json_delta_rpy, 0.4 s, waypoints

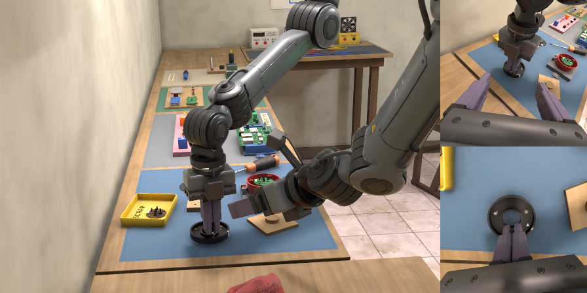R 397 36 32, 0 0 -100, -97 -22 0, 6. L 321 147 132, 50 -71 -50, -82 -57 1, 80. Base. Camera 425 1007 544, -5 -94 -33, -100 7 -4

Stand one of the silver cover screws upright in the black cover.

{"right": {"position": {"x": 0.4, "y": -0.3, "z": -2.2}, "rotation": {"roll": 0.3, "pitch": -0.6, "yaw": 0.0}}, "left": {"position": {"x": 0.0, "y": -0.7, "z": 0.1}, "rotation": {"roll": -0.2, "pitch": 0.1, "yaw": 0.0}}, "base": {"forward": -0.9, "left": -0.6, "turn_left": 0.0}}
